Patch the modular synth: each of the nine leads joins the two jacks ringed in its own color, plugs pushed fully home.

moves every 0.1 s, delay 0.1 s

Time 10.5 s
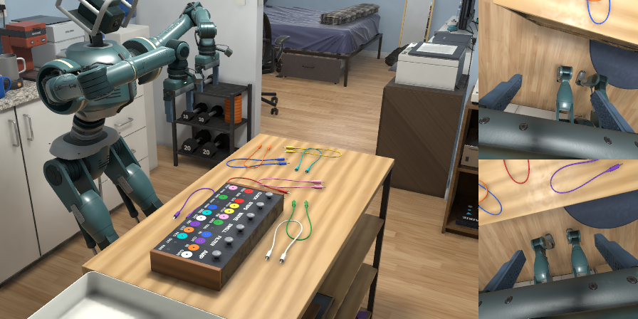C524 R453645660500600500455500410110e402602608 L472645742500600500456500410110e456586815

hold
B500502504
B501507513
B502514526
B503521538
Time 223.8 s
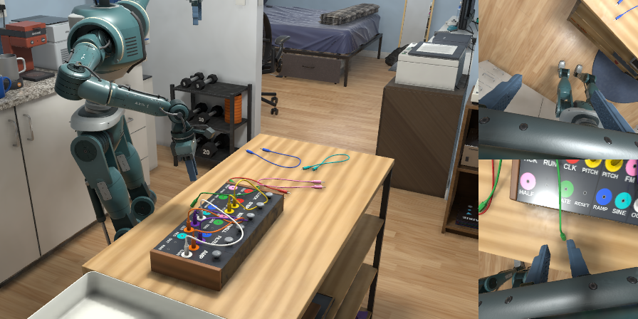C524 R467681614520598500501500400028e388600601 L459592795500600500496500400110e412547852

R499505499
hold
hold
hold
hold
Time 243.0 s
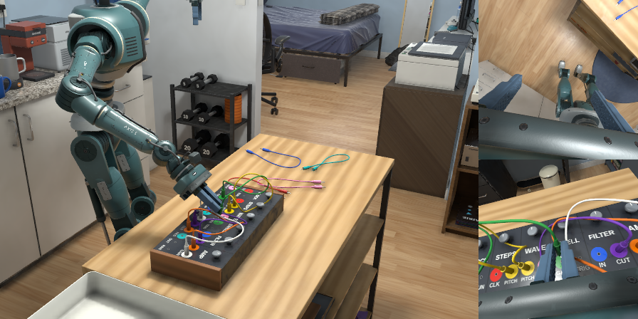C524 R489680567572561467458500409010e387609603 L459592795500600500496500400110e412547852

R500502502498500495500
R499504504495499490500
R497506504493500487500
R495506502492500486500
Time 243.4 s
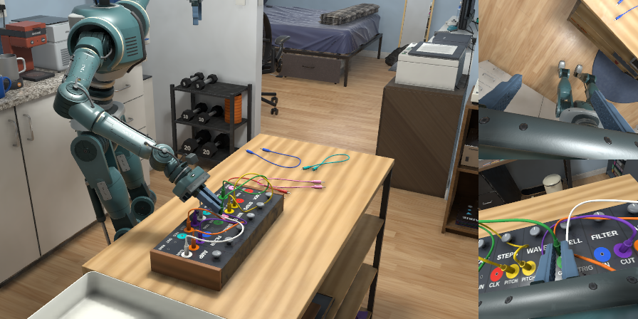C524 R489681569577553466460500409010e384614604 L459592795500600500496500400110e412547852

R493505499494501489500
hold
hold
hold
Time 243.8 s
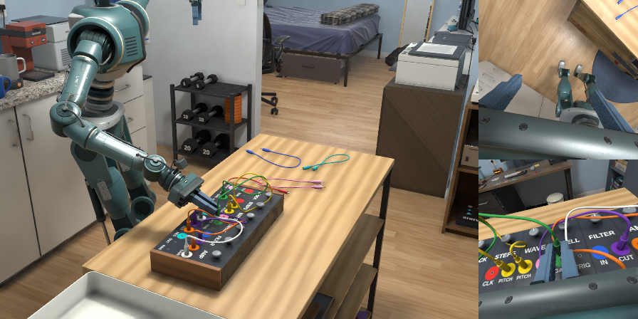C524 R487682569583541462459499409010e376630612 L459592795500600500496500400110e412547852

hold
R501502501
R501505501499501500500
R501507501
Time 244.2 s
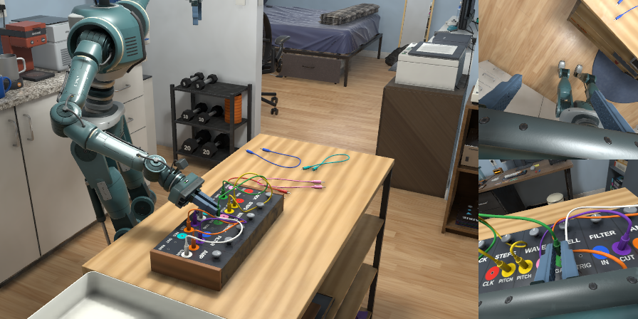C524 R487682569583541462459499409010e376631612 L459592795500600500496500400110e412547852

R500508501
R501508500
R501508499
R501507499
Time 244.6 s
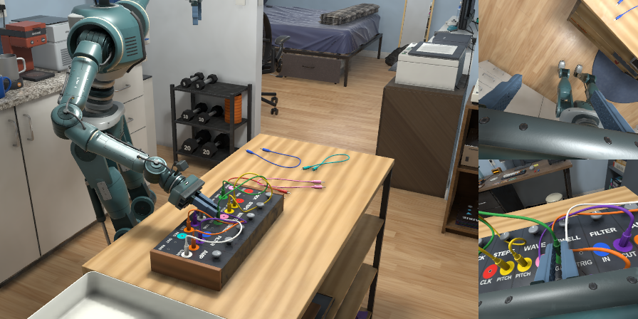C524 R487684569583541461458498409010e377633613 L459592796500600500496500400110e412547852

R500501499
hold
hold
hold
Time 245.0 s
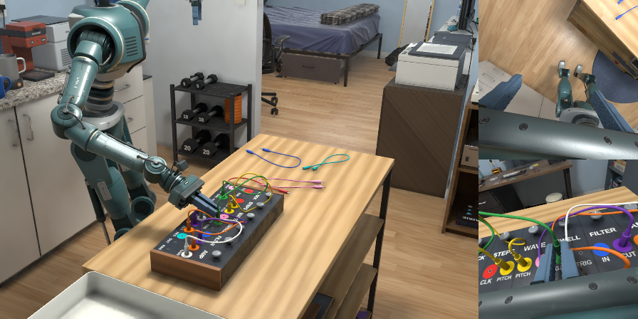C524 R487684569582541461458498409010e376633613 L459592795500600500496500400110e412547852

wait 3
R501504498
R501507497500499500500
R501509498
R500510498500500501500
R500512497
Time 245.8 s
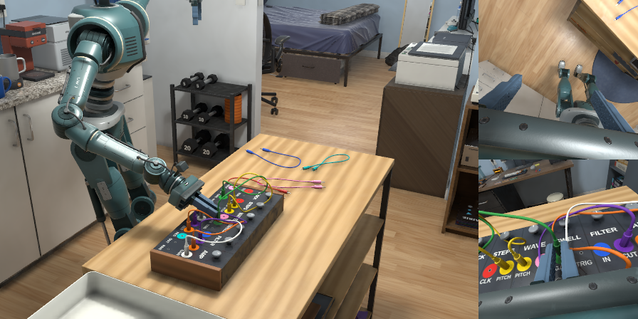C524 R487685569583541462459498409010e377633613 L459592796500600500496500400110e412547852

R500514497501500502500
R500515497
R500516497501500502500
R499517498
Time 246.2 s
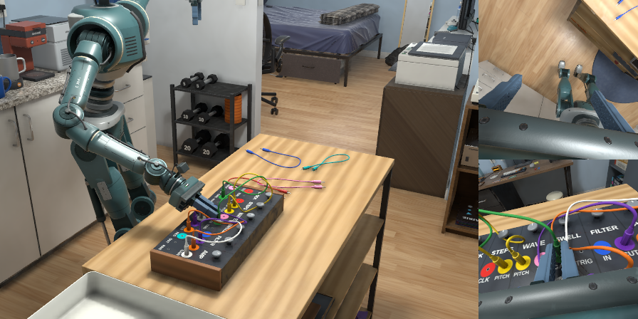C524 R487686569582542462459498409010e378633613 L459592796500600500496500400110e412547852

R499519498501500502500
R499521498
R499523498502500503500
R500504498501500502500
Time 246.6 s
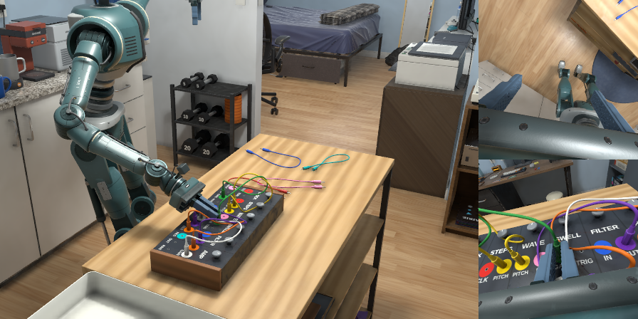C524 R488686569583542462459498409010e379634614 L459592796500600500496500400110e412547852

hold
hold
hold
hold
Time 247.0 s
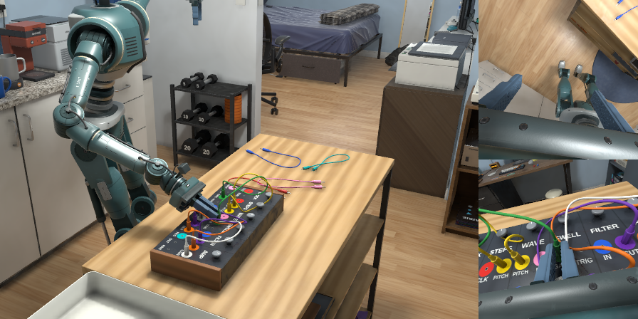C524 R488686569582544462459498409010e378632612 L459592795500600500496500400110e412547852

hold
R500502499502500504500
R500502499504500507500
R502502500504499507500
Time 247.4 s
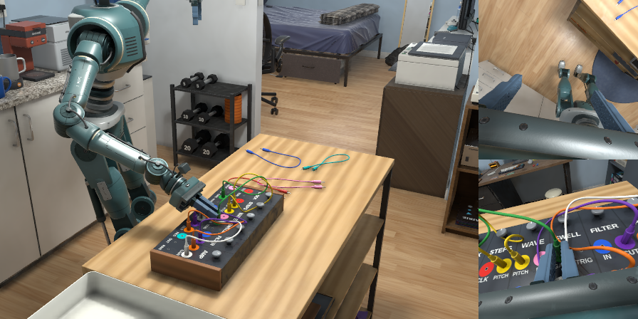C524 R487686569580546462459498409010e379629611 L459592796500600500496500400110e412547852

R502502499504500506500
R501502498
R500502498501500502500
hold
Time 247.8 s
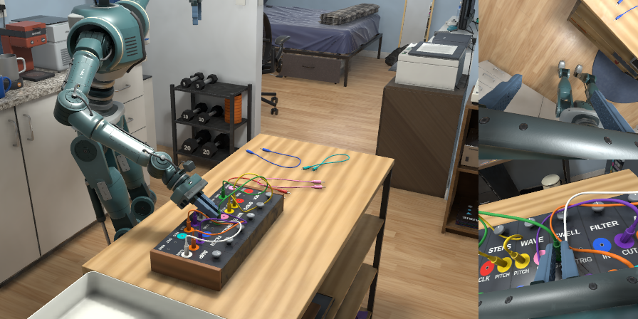C524 R488686569576555465459499409010e383620606 L459592795500600500496500400110e412547852

hold
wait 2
R501503498
R501505499
R501508499500501501500
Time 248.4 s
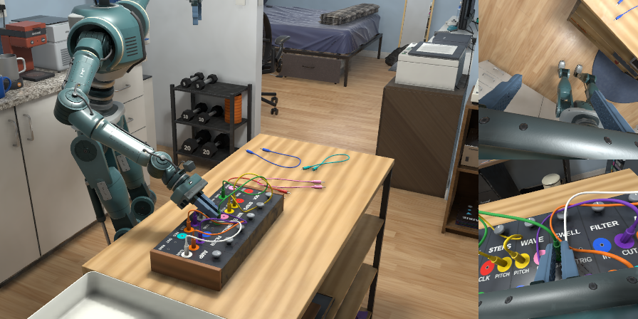C524 R488686569576555465459499409010e383619606 L459592795500600500496500400110e412547852

R500510499501501502500
R500513498
R500516499501500503500
R500518499
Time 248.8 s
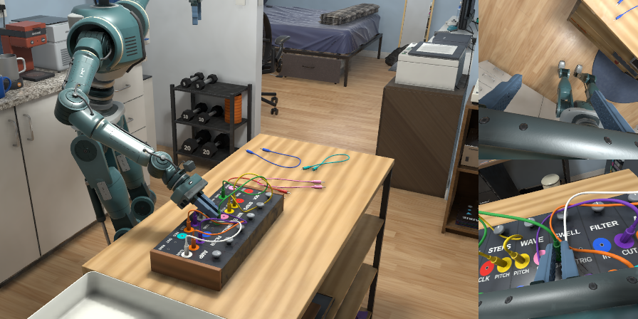C524 R488686569576555465459499409010e384620606 L459592796500600500496500400110e412547852

R500520499502500504500
R499522499
R499519499
R499522499502501504500
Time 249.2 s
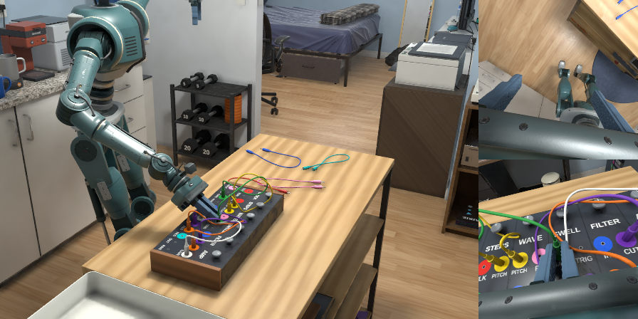C524 R488688569576555465459498409010e385620606 L459592796500600500496500400110e412547852

R499524500
R501502498500500500500
R501502498
hold
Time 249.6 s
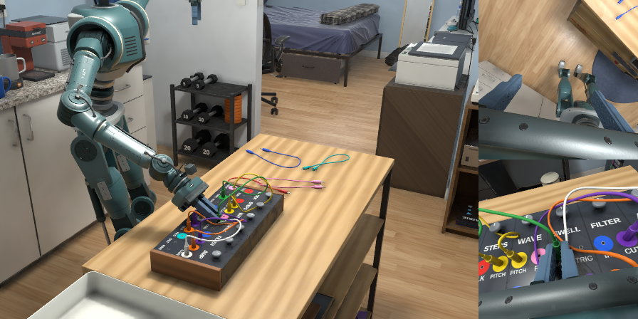C524 R488689569576555465459498409010e384621607 L459592796500600500496500400110e412547853

hold
hold
hold
R501501499500500498500
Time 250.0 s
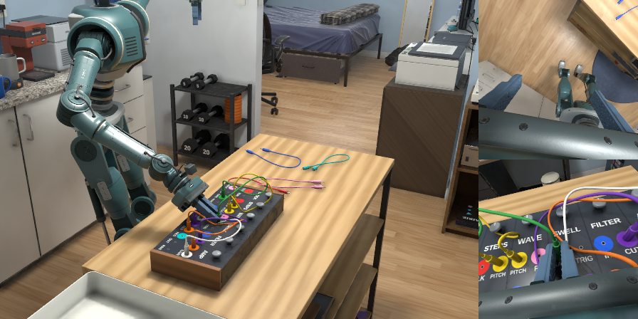C524 R488689569576555465459498409010e384621607 L459592796500600500496500400110e412547852

R500500499500500497512
hold
hold
hold
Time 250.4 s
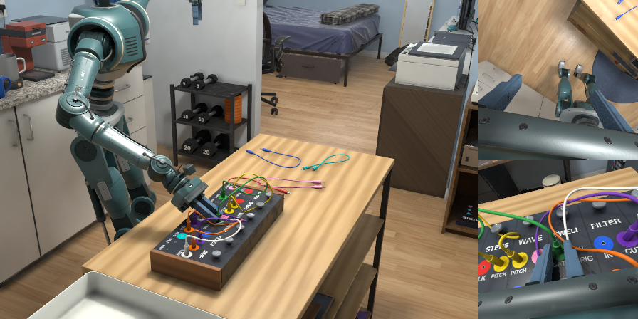C524 R488688569577554465459499409022e383622607 L459592795500600500496500400110e412547852

R498500498
R492491501
R485482504
R481475507
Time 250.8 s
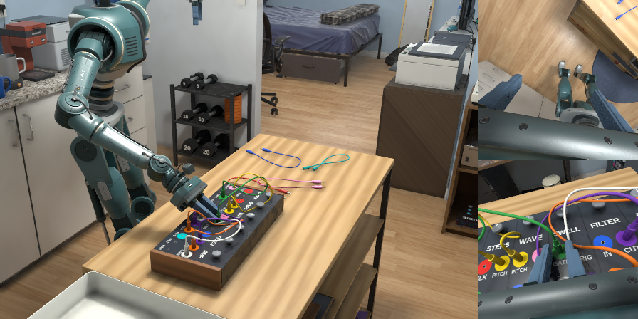C524 R487687569577554465459499409022e381621607 L459592795500600500496500400110e412547852

R480474509
R483476508e477482498
R486481507e481488500
R491487503499501500500e489492500
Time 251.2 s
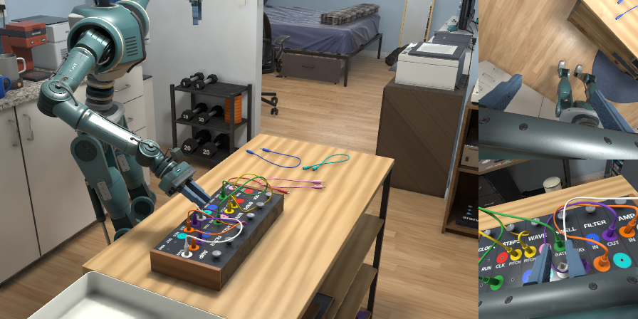C524 R479677573577554465459499409022e372612605 L459592795500600500496500400110e412547852

R496495501e495497500
Re499500500
hold
hold
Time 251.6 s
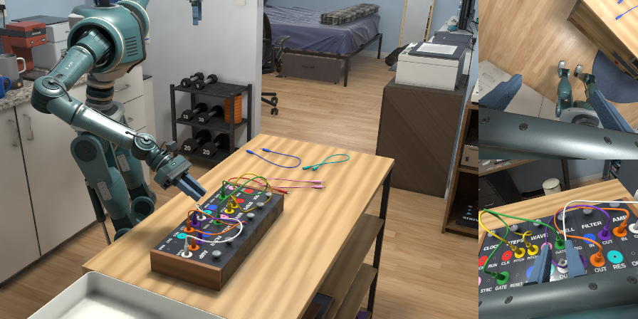C524 R477674574577553464459499409022e368610605 L459592795500600500496500400110e412547852

R500500500
hold
R500495500500500500505
R499481499e494489499
R499465500e490484499
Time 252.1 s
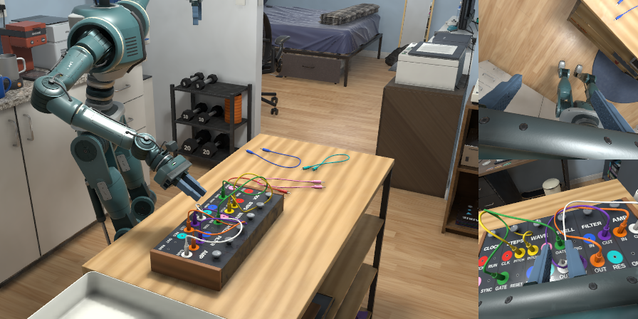C524 R477673574577553464459499409024e368609604 L459592795500600500496500400110e412547852

R500452500e487484500
R500446500e484493503
R500443500e484502505
R500447500500499500500e489509505
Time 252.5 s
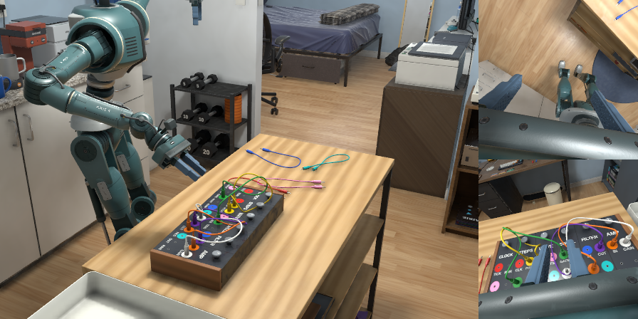C524 R476655574577553464458499409027e363604605 L459592795500600500496500400110e412547852

R501460501e494511504
R501472500e499508502
R500486500e500504501
R500496500e501501500
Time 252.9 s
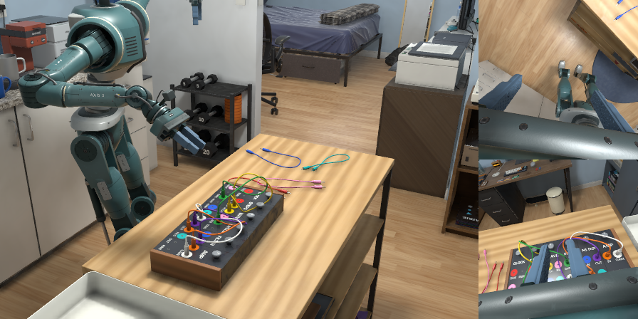C524 R477637574577553465459499409027e360607606 L459592795500600500496500400110e412547852

Re500500500
hold
hold
hold
B500500505
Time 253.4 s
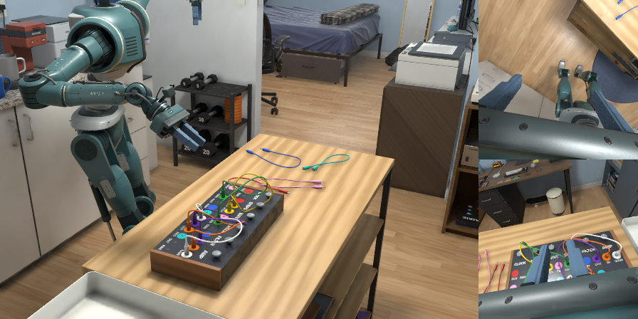C524 R477636574577553465459499409027e360608606 L459592795500600500496500400110e412547852

B500500515
R500500500 B499500529
B499500543
B499499555
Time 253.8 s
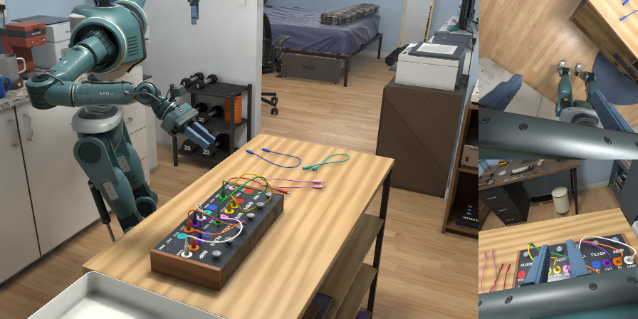C524 R486636580579553469464499407027e365608606 L456592800500600500502500400110e407547854

B499499564
B498499571
B498499575
B499499576
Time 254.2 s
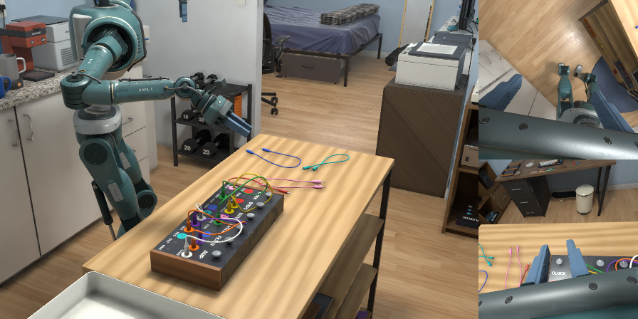C524 R513636604583553485483499401027e389608606 L441592814500600500521500402110e384547858

B499499575
B499500569
B498500563
B499500554
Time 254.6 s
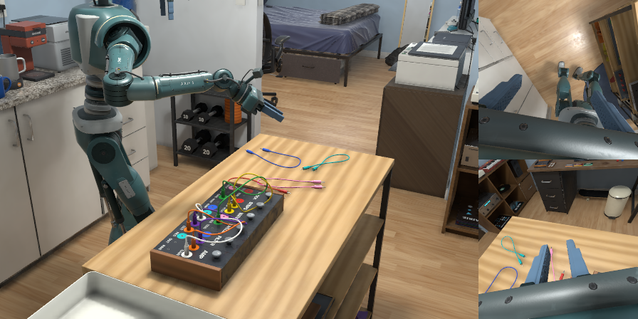C524 R538636637585553503504499400027e416608612 L422592827500600500542500409110e357547857

B499499543
B499499529
B500500514
hold
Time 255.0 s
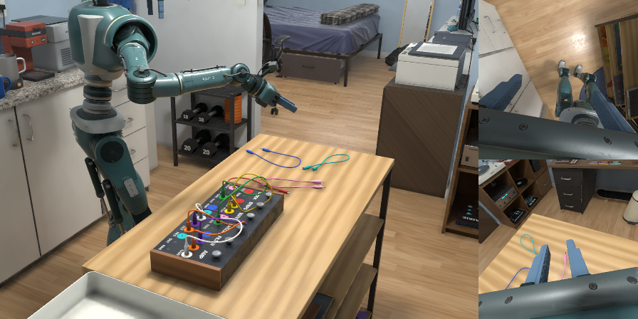C524 R548636656584553513516499401027e432608619 L411592831500600500552500415110e340547853

hold
hold
hold
hold
